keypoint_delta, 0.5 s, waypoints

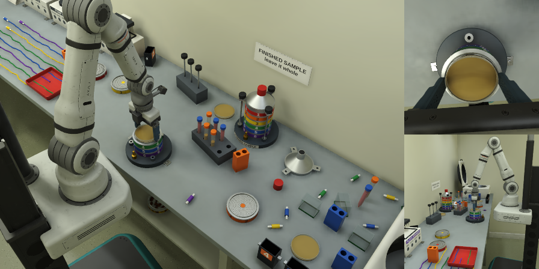R -198 1096 1064, 0 100 1, 76 0 -65, 88. Base. Camera 1203, 0 72 69, 100 0 0

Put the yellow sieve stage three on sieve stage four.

R500493500492500507509500493 B501500500
